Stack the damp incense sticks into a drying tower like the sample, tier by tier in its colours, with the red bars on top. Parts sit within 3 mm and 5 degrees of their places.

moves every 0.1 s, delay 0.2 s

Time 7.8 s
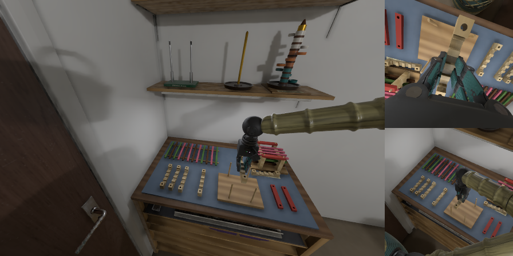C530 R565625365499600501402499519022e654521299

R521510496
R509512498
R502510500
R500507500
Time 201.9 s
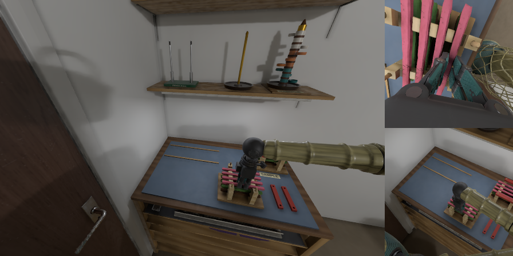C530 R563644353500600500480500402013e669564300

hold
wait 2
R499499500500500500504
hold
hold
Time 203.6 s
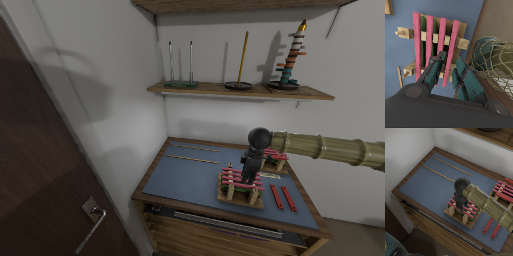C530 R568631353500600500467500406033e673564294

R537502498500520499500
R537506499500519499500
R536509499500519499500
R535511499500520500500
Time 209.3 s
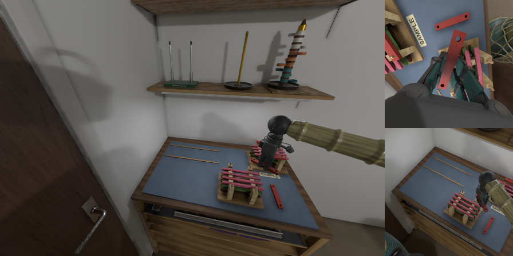C530 R591626371500600499431500427021e677569284

R463499518500481501500
R466502517500481501500
R470505515501481500500e482492528
R481508509501482500500e489499518
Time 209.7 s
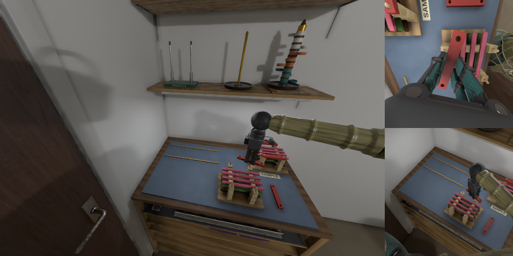C530 R575625379500600499455499411021e669560300

R492511504500484500500
R498509501500490501500
R500507499
R500503499500499500500
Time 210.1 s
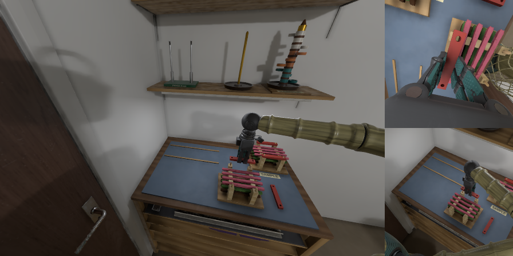C530 R568630382500600500479500402021e663558308

hold
hold
hold
R499503500
R499506501
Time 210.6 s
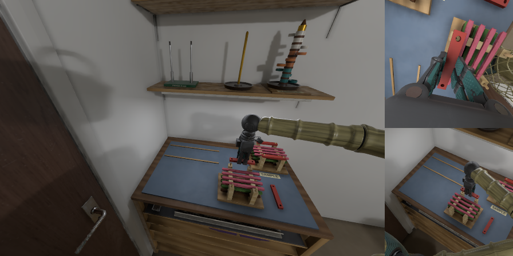C530 R569631382500600500481500402021e663559308

R499508501
R499508500
R499509499
R499509499
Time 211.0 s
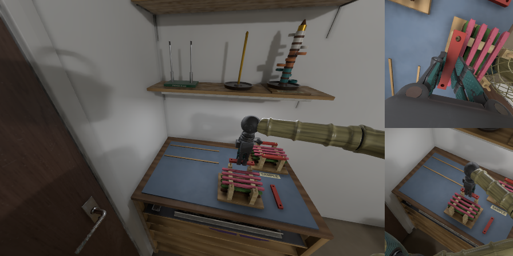C530 R568633382500600499481499402021e663559309

R499510500
R500509500
R500508500
R500505500
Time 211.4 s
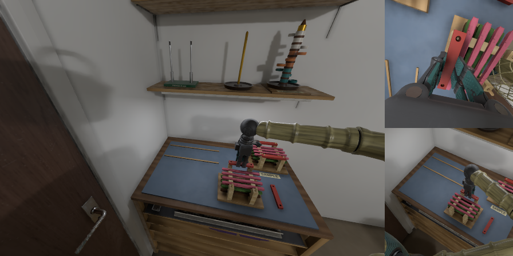C530 R568637382500600500481500402021e663560310

R499502500
hold
hold
hold
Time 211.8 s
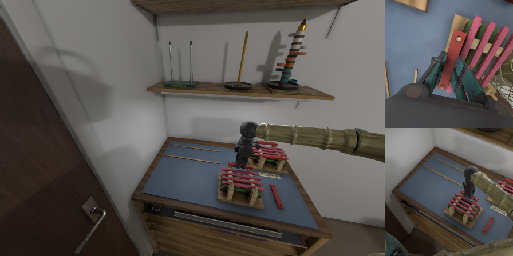C530 R568640382500600500481500402021e663560310

R500500499500500500510
R500500499500500500507
R499499500
R499499500
hold
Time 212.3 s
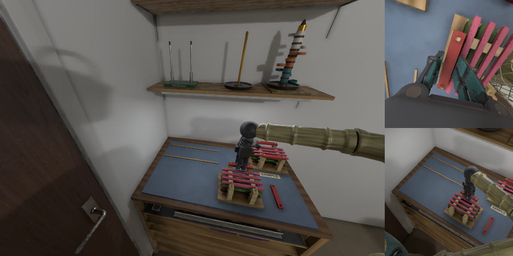C530 R568640382500600500481500402029e663561310

hold
R500491500e502502498
R500481500500501500500
R502474498500506500500
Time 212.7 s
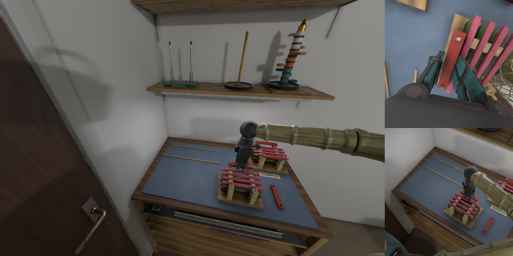C530 R568640382500600500481500402029e663560310

R506471495500511500503
R514477490500515500500
R522485486500518500500
R527493483500519500500
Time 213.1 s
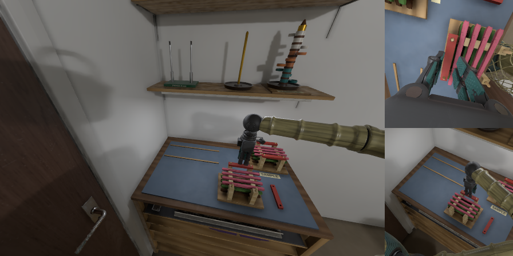C530 R571629381500600500470500405032e664559307

R528499483500520500500
R527502483500520499500
R526505483499519499500
R527507483499519500500
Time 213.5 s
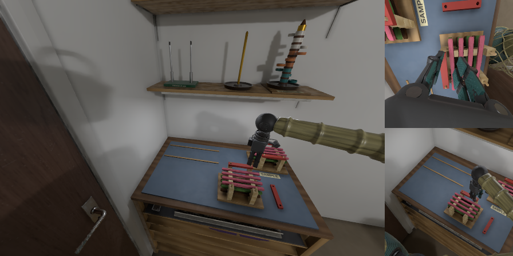C530 R582626374499600500443500418032e672562295

R527509483500520500500
R526511483500520500500
R525513484500519500500
R525515485500519499500
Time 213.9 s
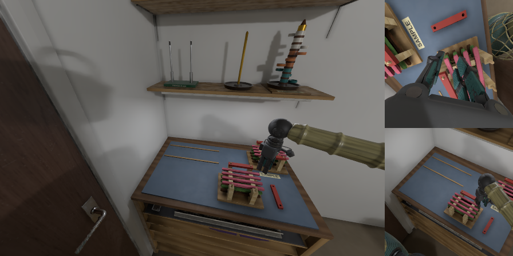C530 R594630367500600500422500437032e678569282

R524516485500520499500
R522518486499520500500
R521520487499519500500
R519523488500519500500
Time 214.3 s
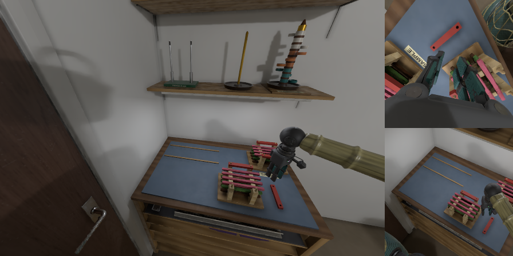C530 R605636361500600500407500463032e683578269

R516525490500519499500
R512527492500520499500
R508528495500520500500
R504523498500518500500
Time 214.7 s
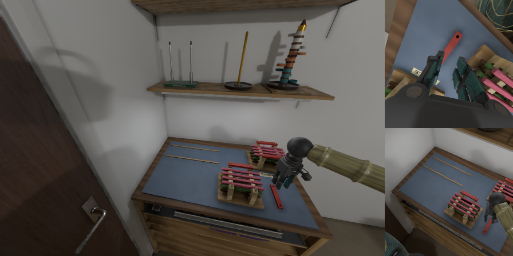C530 R613647356500600500400500491032e684585260

R501516499500516500500
R499511500500511500500
R499507500500506499500
hold
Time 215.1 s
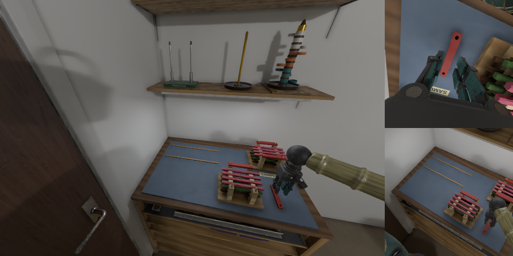C530 R615656355500600500401500517032e685587257

hold
hold
R499506500
R499512500500501500500
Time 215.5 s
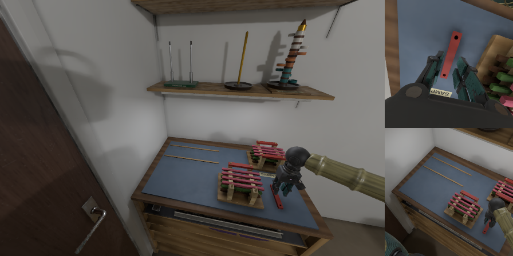C530 R615657355500600500402500520032e685587258

R499517500
R499519500
R499516500
R500511499
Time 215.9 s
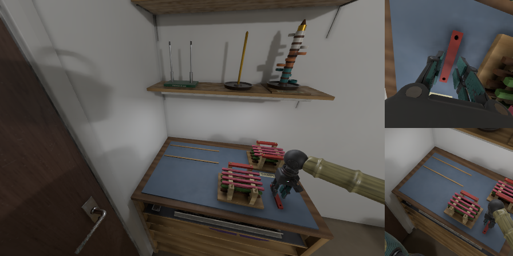C530 R615663355500600499402500521032e685586259

R500507499
R500504500
R499502500
hold
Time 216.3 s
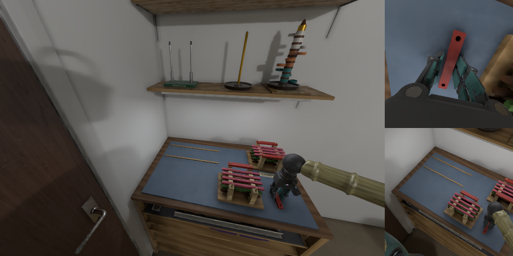C530 R615668355500600499402500521032e685586260

hold
R500499500501500500486
hold
hold
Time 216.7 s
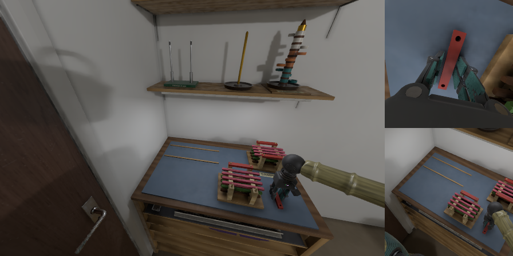C530 R615668355500600500402500521032e685586260

hold
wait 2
R499491500
R499481499500499500500
R499471499500494500500
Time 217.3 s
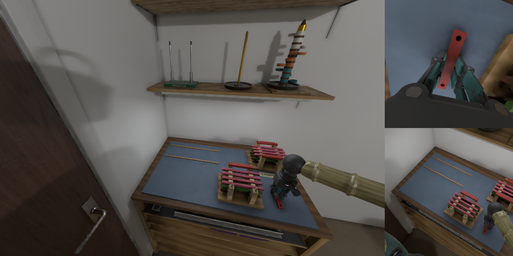C530 R615668355500600500402500521021e685586259

R499466499499489500500
R499464499499485500500
R499464500499482500500
R496464499500480500500
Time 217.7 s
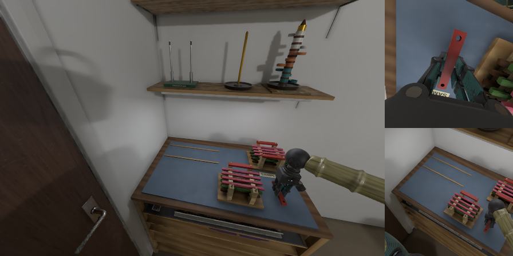C530 R615657355500600500401500513021e685587257

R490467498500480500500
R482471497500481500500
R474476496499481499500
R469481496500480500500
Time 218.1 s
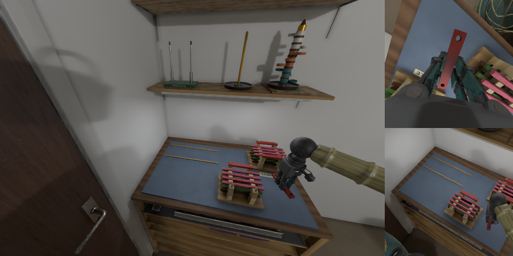C530 R613642355500600501401500484021e685586257

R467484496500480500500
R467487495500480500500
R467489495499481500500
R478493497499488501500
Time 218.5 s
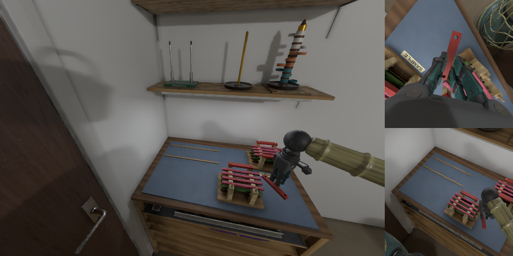C530 R601633353500600500410500456018e684581265

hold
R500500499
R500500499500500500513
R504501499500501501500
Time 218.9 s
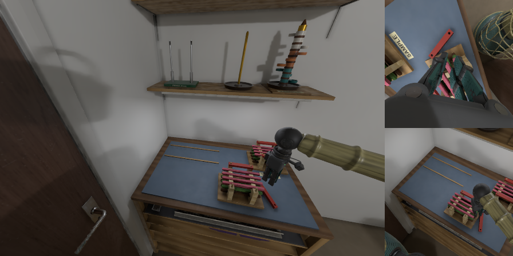C530 R592630351500600500420500440018e682576271

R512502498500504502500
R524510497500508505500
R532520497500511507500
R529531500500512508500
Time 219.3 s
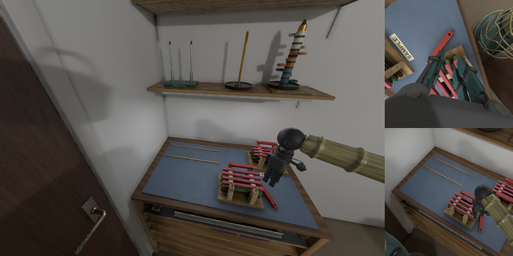C530 R595631351498600500418499442031e683578268

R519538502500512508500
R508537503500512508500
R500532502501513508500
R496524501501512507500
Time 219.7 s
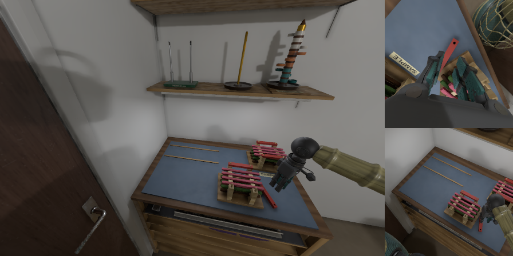C530 R606643351487599500411488457031e685589254

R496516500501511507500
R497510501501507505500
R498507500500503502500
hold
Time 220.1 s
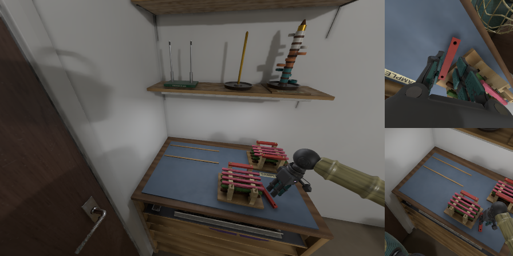C530 R606654352476597504406478473031e686593248

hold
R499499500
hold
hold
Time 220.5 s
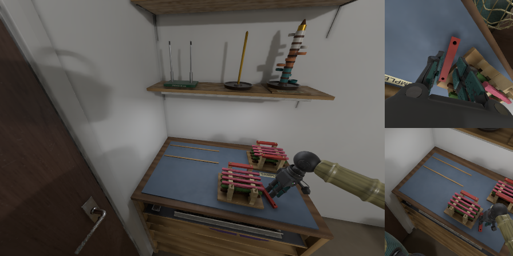C530 R606656352474597505406476476031e686593248

R498504501500501500500
R496508501
R494512501
R495514501
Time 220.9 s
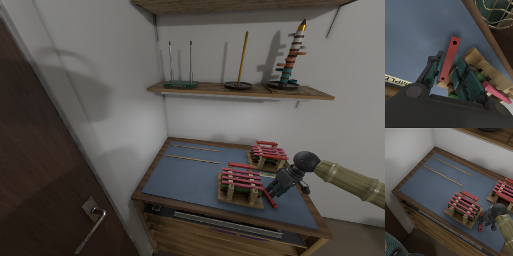C530 R605657352474597505406476476031e685593248

R496513501
R496511501
R497508500
R498504500
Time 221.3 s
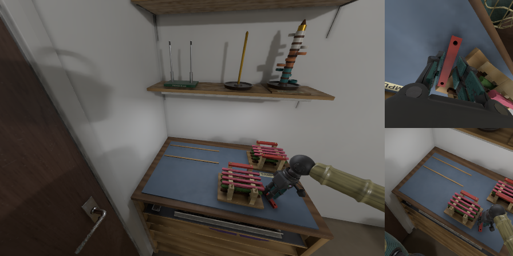C530 R604663353474597505406476477031e685592251

R499502500
hold
hold
R499499500501500499487
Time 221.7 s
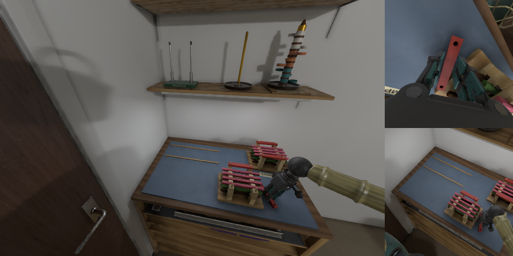C530 R603665353474597505406476477031e685591252

hold
R499499500500500500500
hold
hold
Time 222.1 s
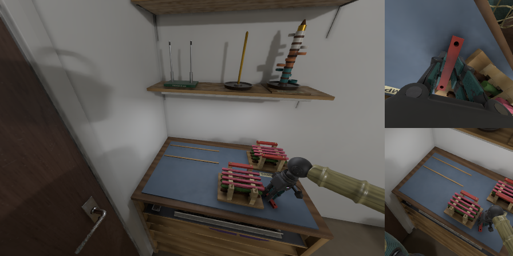C530 R603665353475597506406477476021e685591252

hold
R501493499
R503484498
R506473497
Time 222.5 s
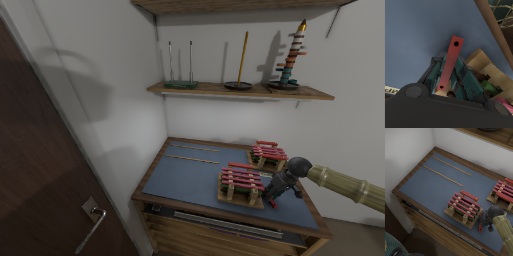C530 R603665353475597505406477477021e685591252

R507464497500499500500
R506459497500495499500
R505458497500490498500
R503458496500486497500
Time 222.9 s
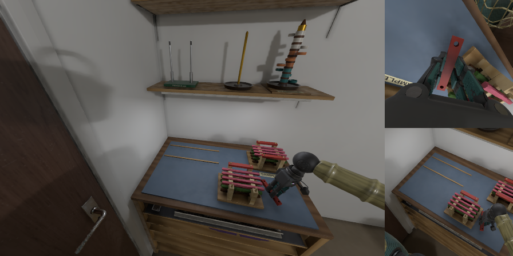C530 R605654352475597506406477476021e686594248

R499458496501484496500
R492458496501482495500
R484461496501482495500
R473468496501482496500
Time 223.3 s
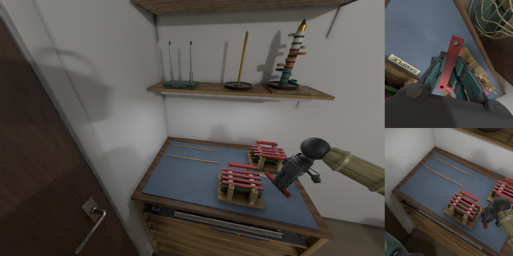C530 R607636350478597503411481459021e685593249

R466476496501482496500
R461484497501482496500
R458492498502482496500
R457498498502482496500
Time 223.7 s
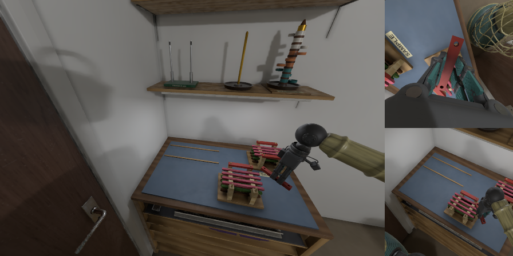C530 R597623349484599500424488436021e685584259

R457503497501482496500
R459507497501482497500
R462511498501482497500
R471513499502483497500
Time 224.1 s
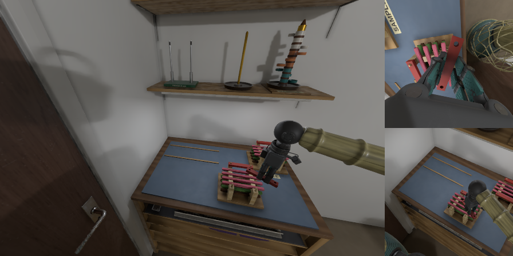C530 R579621347491600499443494418021e680570276

R480513499502483497500e487489525
R489512499501484497500e492496517
R494510500501486497500
R497507500501491498500
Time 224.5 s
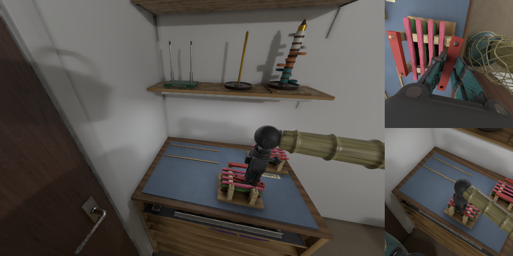C530 R566627346497600499467498406021e674561290

R498504499
R499502499
hold
hold
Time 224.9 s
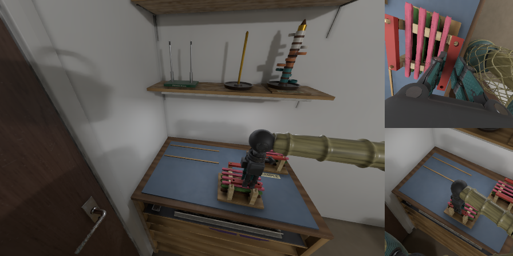C530 R564630346500600500480500402021e672560293

hold
R500503500500499500500
R500507501
R499509501
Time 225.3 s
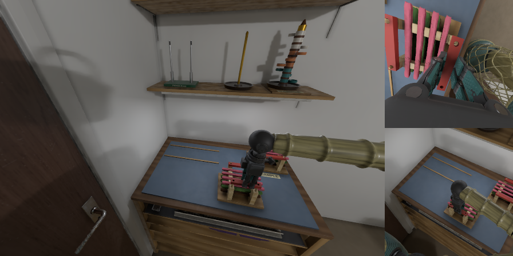C530 R564630346500600500480500402021e672560294

R499510500
R499512499
R500513499
R500510500
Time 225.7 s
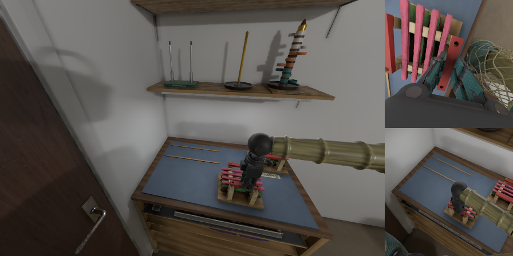C530 R564635346500600500481500402022e672561294

R499506500
R499503500
hold
hold
